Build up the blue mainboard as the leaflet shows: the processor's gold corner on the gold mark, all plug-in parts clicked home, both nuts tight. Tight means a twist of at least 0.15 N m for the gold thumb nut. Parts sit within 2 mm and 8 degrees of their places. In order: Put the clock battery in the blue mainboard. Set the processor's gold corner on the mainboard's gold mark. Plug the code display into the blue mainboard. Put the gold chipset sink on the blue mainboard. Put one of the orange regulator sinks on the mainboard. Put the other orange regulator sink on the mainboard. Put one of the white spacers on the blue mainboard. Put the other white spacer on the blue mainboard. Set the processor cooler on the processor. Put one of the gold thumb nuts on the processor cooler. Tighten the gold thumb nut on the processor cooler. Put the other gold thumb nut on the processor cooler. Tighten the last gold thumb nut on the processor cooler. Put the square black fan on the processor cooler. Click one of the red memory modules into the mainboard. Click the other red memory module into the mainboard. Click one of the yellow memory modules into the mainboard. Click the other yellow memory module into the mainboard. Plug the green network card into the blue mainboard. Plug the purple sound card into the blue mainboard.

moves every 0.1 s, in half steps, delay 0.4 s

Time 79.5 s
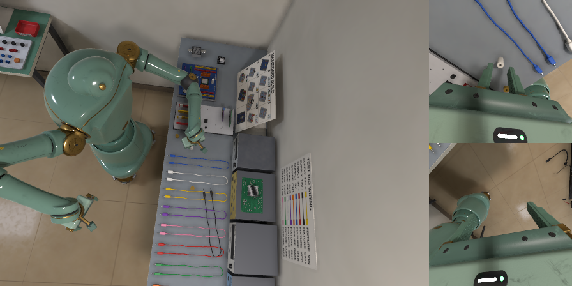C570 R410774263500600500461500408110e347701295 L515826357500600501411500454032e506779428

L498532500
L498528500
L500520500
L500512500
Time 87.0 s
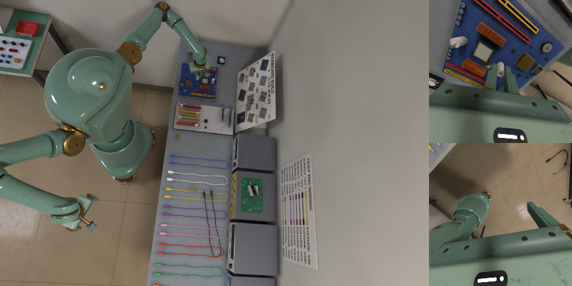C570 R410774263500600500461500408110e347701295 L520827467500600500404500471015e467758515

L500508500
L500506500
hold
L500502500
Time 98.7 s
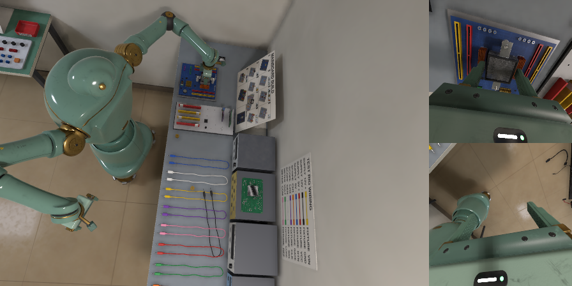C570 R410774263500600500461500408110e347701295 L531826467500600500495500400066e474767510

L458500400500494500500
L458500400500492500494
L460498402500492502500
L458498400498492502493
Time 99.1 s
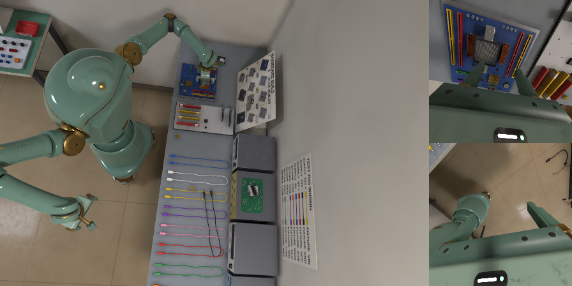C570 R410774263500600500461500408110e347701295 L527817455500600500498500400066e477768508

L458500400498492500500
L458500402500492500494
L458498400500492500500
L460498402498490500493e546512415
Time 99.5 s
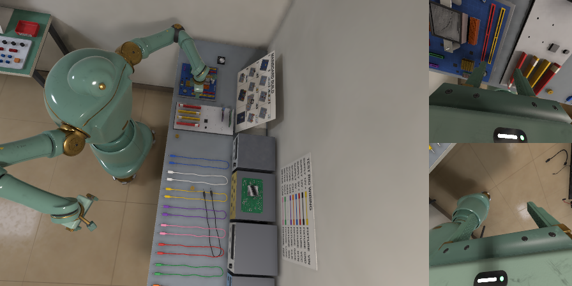C570 R410774263500600500461500408110e347701295 L518817433500600501503501400054e486775499

L460500402498490500500e541510411
L458500402498492500494e537502406
L458498400498492500500e534484404
L460506402498492500500
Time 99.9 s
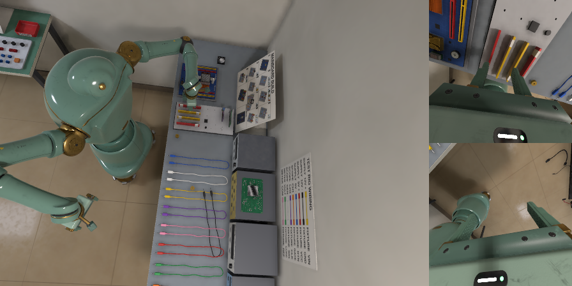C570 R410774263500600500461500408110e347701295 L509817411500600501510501400041e497778483

L460518406498494500500
L468536421498494500500
L479554448e487548451
L487558475498498500500e482554480
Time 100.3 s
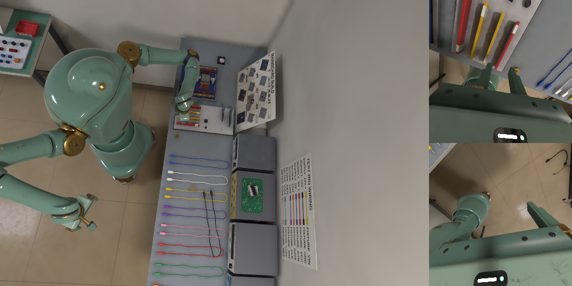C570 R410774263500600499461500408110e347701295 L500817390501600501516501401036e506777462

L495546492498498500500e485542495
L498530498
L500518500
L500510500
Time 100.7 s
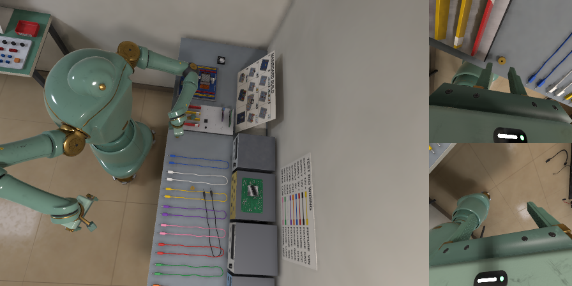C570 R410774263500600500461500408110e347701295 L494826375500600501520501402036e507781446

hold
hold
hold
hold
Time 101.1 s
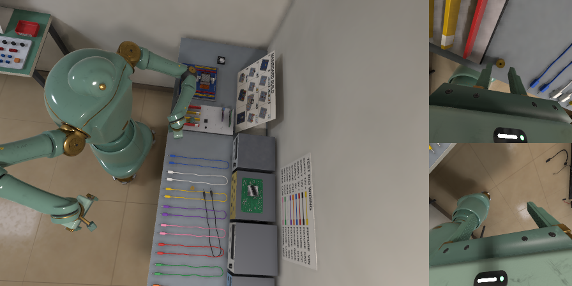C570 R410774263500600500461500408110e347701295 L494832374500600501520500402036e505787445

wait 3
L500506502
L502514502
L502524502
L502530500
L500524500
L498516500
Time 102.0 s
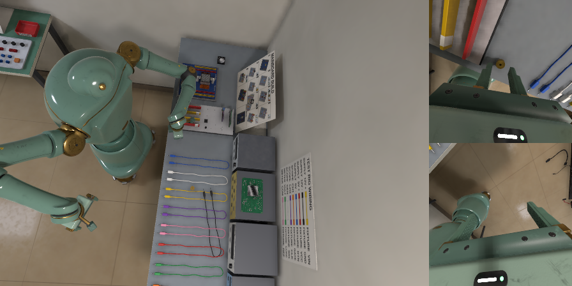C570 R410774263500600500461500408110e347701295 L494833375500600500520500402036e504788445

hold
hold
hold
L500500500500500500474
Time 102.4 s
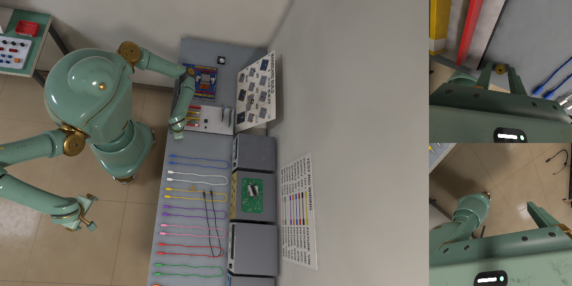C570 R410774263500600500461500408110e347701295 L494838375500600500520500402036e502792446

hold
hold
hold
hold
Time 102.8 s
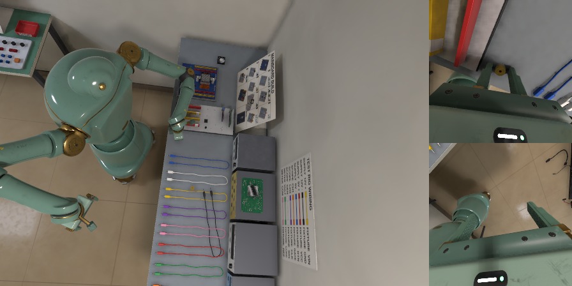C570 R410774263501600500461500408110e347701295 L494839375500600500520500402036e502793446

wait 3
L500488502
L500474504500498500500
L504452520500492500500e514468515
L508440539500486500500e516458535
L517450567500480500500e511458565
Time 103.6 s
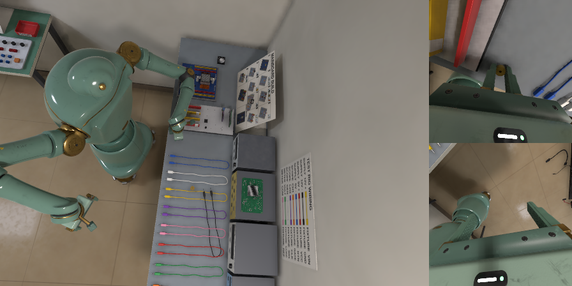C570 R410774263500600500461500408110e347701295 L494839375500600500520500402020e502793446

L525468588500476502500e499466591
L528478600500472502500e486472604
L527482604502470500500e476472603
L527482604502468500500e468472604
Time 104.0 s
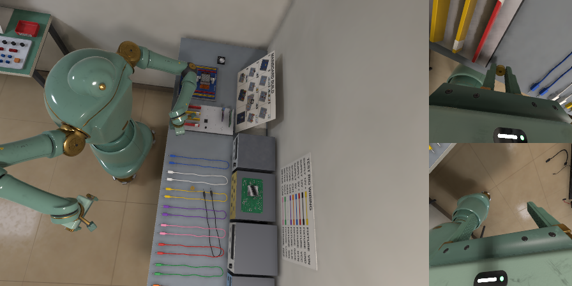C570 R410774263501600500461500408110e347701295 L496829380501600500527499404020e505787450

L527484604502466502500e462470600
L527484604502466502500e455468595
L529482604500466500500
L527482604500466500500
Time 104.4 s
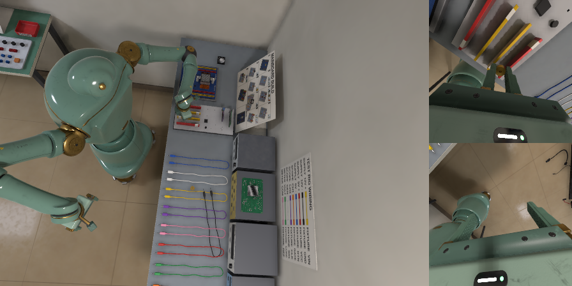C570 R410774263501600500461500408110e347701295 L502824402501600500547499412020e502780471

L526484602502466500500
L526484602502468500500
L529484604500468500500
L528484602500470500500
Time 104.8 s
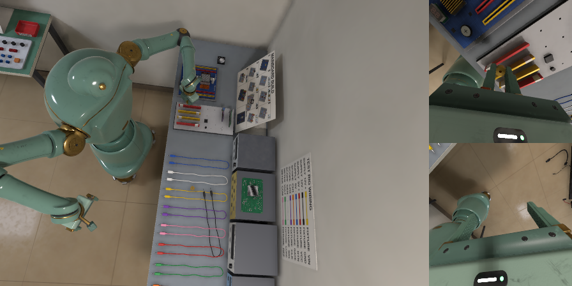C570 R410774263501600500461500408110e347701295 L508821424500600500568500426020e493773492

L526484600502474500500
L526484594502478500500
L523490584500480500500
L516508559500486500500
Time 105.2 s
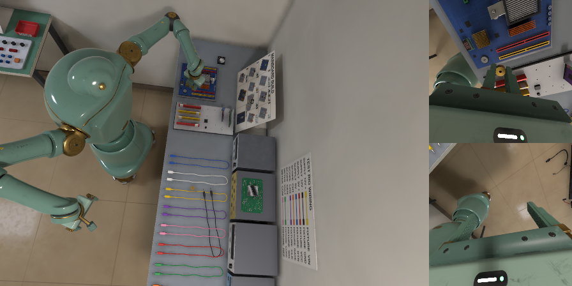C570 R410774263501600500461500408110e347701295 L514817446500600500583500445020e479764507

L507522529502492500500
L503522512
L500514502
hold
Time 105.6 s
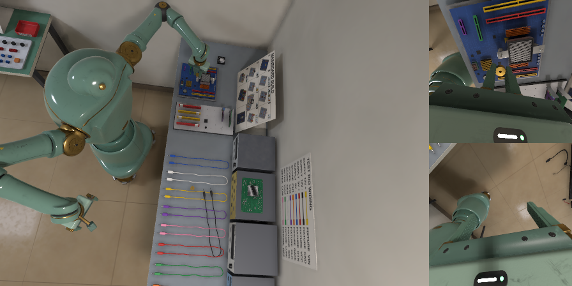C570 R410774263501600500461500408110e347701295 L519815465500600500591500459020e467757515

L498502500
hold
hold
hold
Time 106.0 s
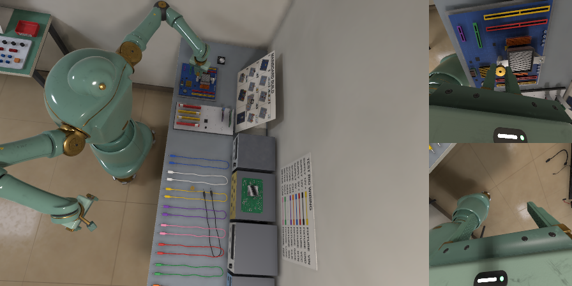C570 R410774263500600500461500408110e347701295 L519819468500600501592500461020e466756515

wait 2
L500502500
L500506500
L500508500
L500506500500500498500
L500506500
L498506500
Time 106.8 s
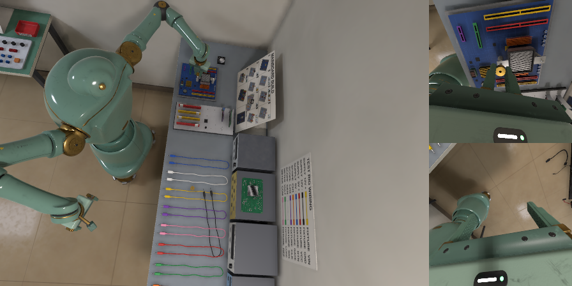C570 R410774263500600500461500408110e347701295 L519820468500600501592500461020e466756515

L500508500
L500508500
L498508500
L498508500
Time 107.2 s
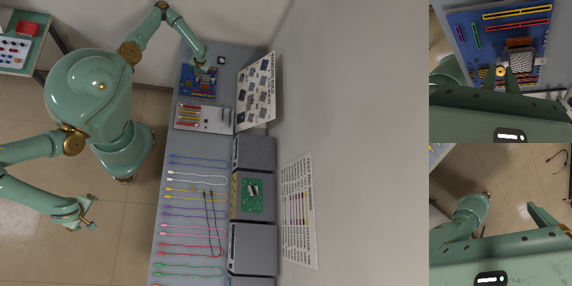C570 R410774263500600500461500408110e347701295 L520821468501600501592500461020e466757515

hold
hold
hold
L500500500498530500500
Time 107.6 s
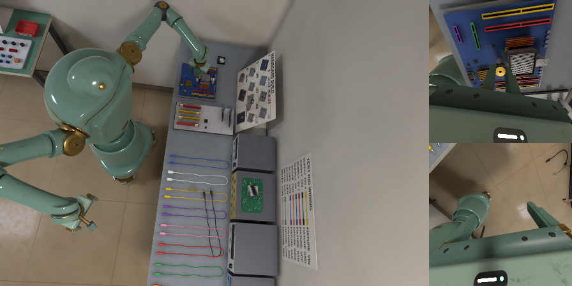C570 R410774263500600500461500408110e347701295 L520823468501600501592500461020e466757515

L500500498498564500500
L500500498500590500500
L498500498500608500500
L498500498500618500500
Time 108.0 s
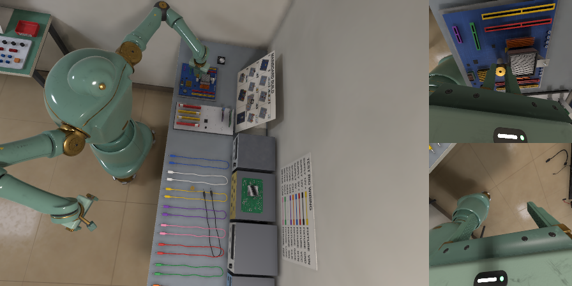C570 R410774263500600500461500408110e347701295 L520823468501600501591500459020e466757515

L498500498500620500500
L498500500500620500500
L498500500502620500500
L498500500502618500500
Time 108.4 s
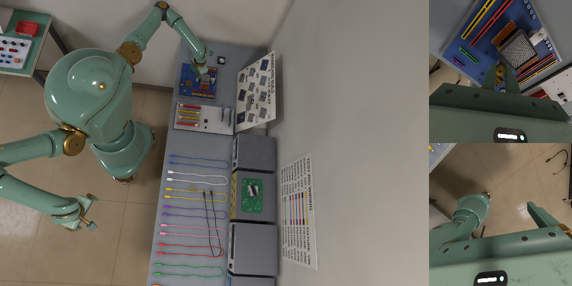C570 R410774263500600500461500408110e347701295 L520823468501600500542500409020e466757515

L498500500500618500500
L496500500500618500500
L496500500502620500500
L498500502502620500500
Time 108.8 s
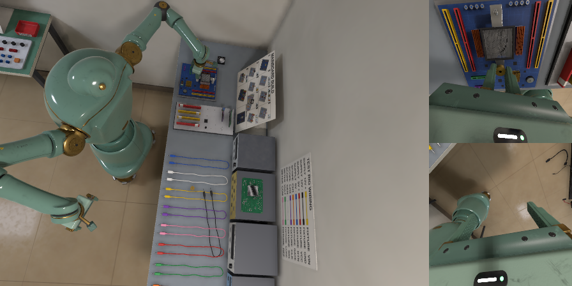C570 R410774263500600500461500408110e347701295 L520824467501600500455500410020e466757515

L498500502500618500500
L498500502500618500500
L498500502500618500500
L498500502500618500500
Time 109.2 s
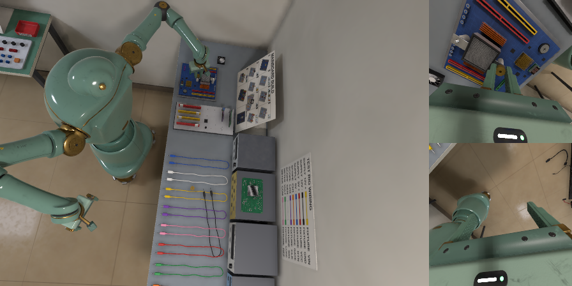C570 R410774263500600500461500408110e347701295 L519824467500600500402500478020e466757515

L498500502500620498500
L500500502500618500500
L500500502502618500500
L500500502500618498500
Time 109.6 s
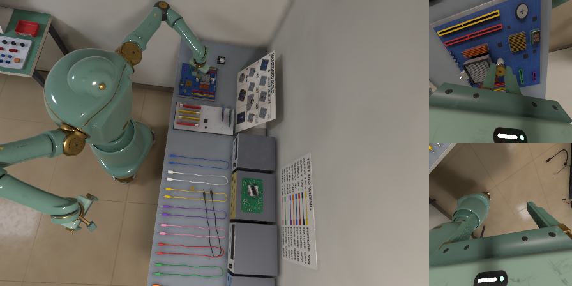C570 R410774263500600500461500408110e347701295 L519824467500600500421500562020e466757515

L500500502500618500500
L500500502500620500500
L500500502500616498500
L500500502500600498500
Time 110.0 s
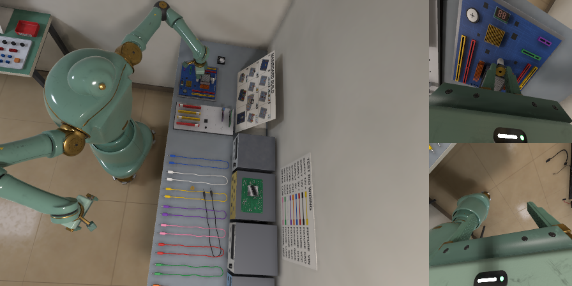C570 R410774263501600500461500408110e347701295 L519824467500600500498500600020e466756515

L500500500500576500515
L500498500500540500509
Re502500500 L500496500500506500500e500508500
L500496498500474500500
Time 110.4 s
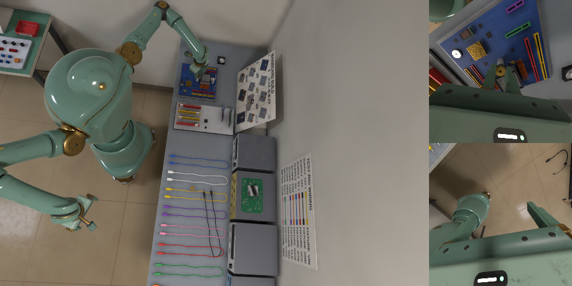C570 R410774263500600500461500408110e347701295 L519824468500600500575500566020e466756515

L502496498500448500500
L498500500500420500500
L498500500500398500500
L500500500500392500500
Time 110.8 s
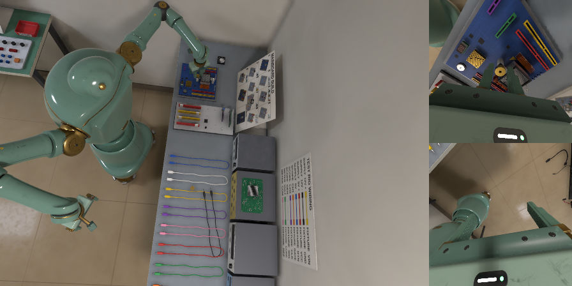C570 R410774263500600500461500408110e347701295 L519823468500600500587500549029e466757515

L500500500500390500500
L500498500500388500500
L498498500500390500500
L498500500500390500500
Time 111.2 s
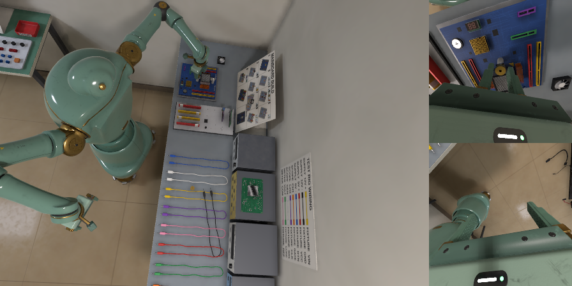C570 R410774263501600500461500408110e347701295 L519823468500600500542500591029e466757515

L500500500500390500500
L500500500500388500500
L500498500500388500500
L500498500500390500500
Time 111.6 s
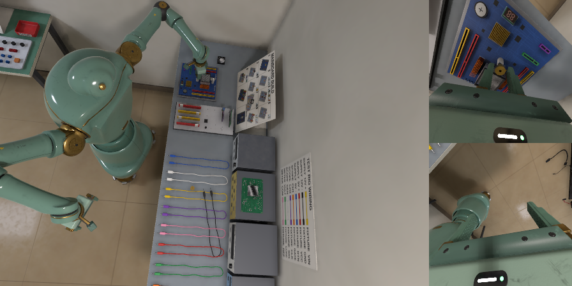C570 R410774263501600500461500408110e347701295 L519823468500600500461500592029e466757515

L498500500500390500500
L500500500500388500500
L500498500500388500500
L500500500500390500500
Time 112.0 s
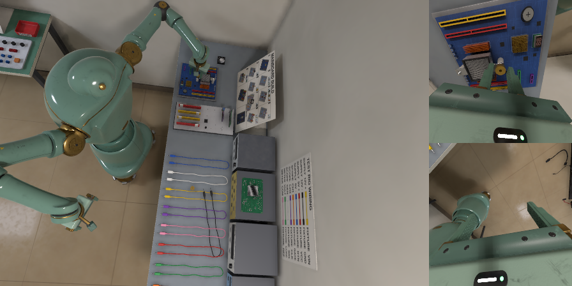C570 R410774263500600500461500408110e347701295 L519823467501600500406500533029e466757515

L498500500500390500500
L498500500498390500500
L500498500498388500500
L500498502500388500500
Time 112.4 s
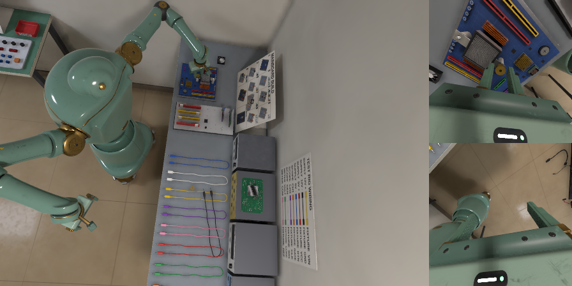C570 R410774263500600500461500408110e347701295 L519823467501600501412501452029e466756515

L500500500500388500500
L500500500500388500500
L498498500500390500500
Re500500500 L498498500498390500500e498506500
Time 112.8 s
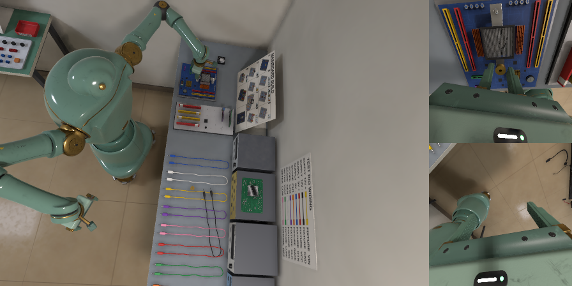C570 R410774263501600500461500408110e347701295 L519823468501600500476500403029e466756515

L500500500498392500500
L502498500500408500500
L498500500500426500481
L498498500500452500500
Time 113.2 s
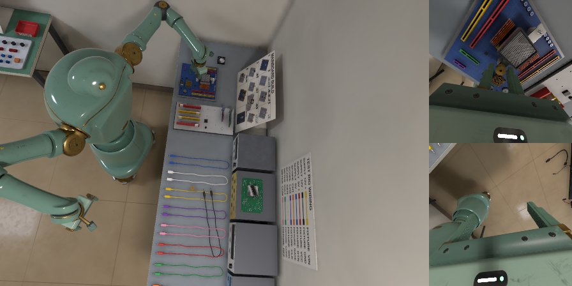C570 R410774263500600500461500408110e347701295 L519823468500600501556500417029e466756515

L498500500500474500500
L498500500500488500500
hold
hold
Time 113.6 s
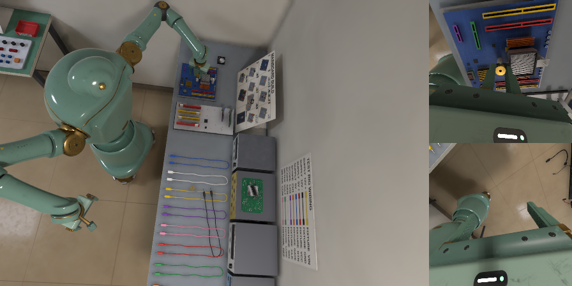C570 R410774263500600500461500408110e347701295 L519823468500600500594500466021e466757515

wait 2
L498500500500528500500
L498500500500560500500
L498500500500586500500
L498500500500604500500
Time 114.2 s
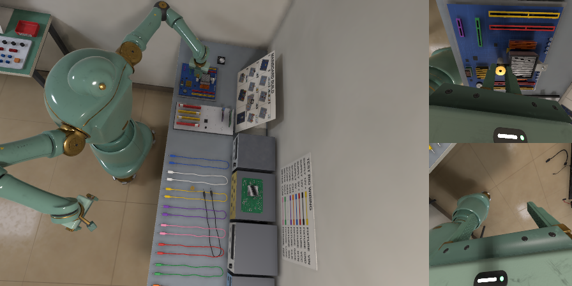C570 R410774263500600500461500408110e347701295 L519823468500600500597500474020e466757515

L498500500500612500500
L498500500500612500500
L498500500500614500500
L498500500500614500500
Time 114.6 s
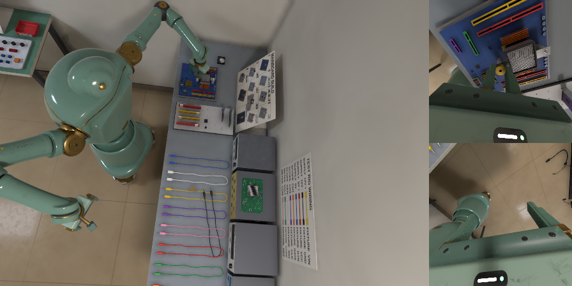C570 R410774263500600500461500408110e347701295 L519823468501600500573500432020e466757515

L498500500500614500500
L498500500502616500500
L498500500502614500500
L498500500502614500500
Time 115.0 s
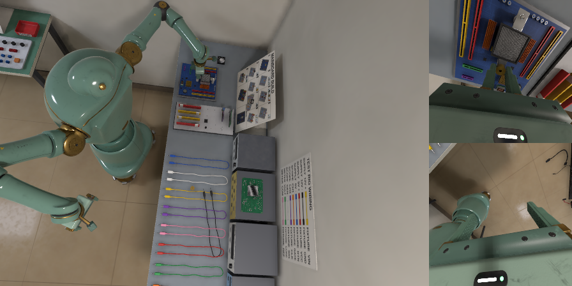C570 R410774263500600500461500408110e347701295 L520823467501600500499500400020e466757515

L498500502500614500500
L498500502500614500500
L498500502502612500500
L498500502502614500500
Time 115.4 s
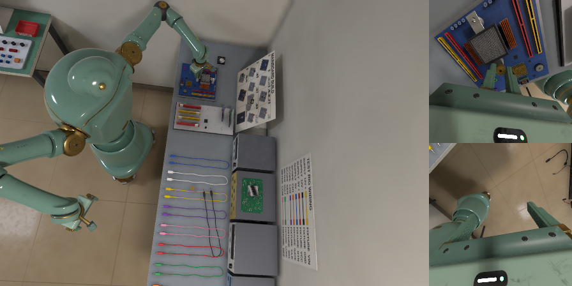C570 R410774263500600500461500408110e347701295 L519823467501600500424500435020e466757515

L498500502502614500500
L500500502500614500500
L500500502500614500500
L500500502500612500500
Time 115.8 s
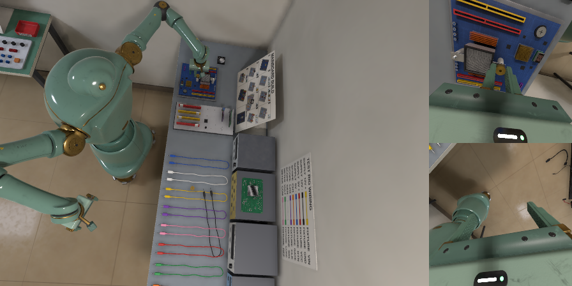C570 R410774263500600500461500408110e347701295 L519823467500600500401500513020e466756515

L500500502500612498500
L500500502500612498500
L500500500500614500500
L500500500502614500500
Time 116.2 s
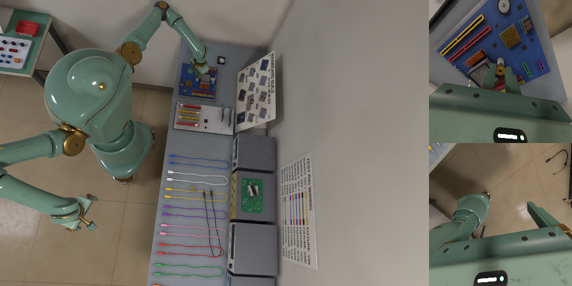C570 R410774263501600500461500408110e347701295 L519823467500600500444500583020e466757515

L500500500500612498500
L500500500500610498500
L500500500500594500500
L500500500500572500514
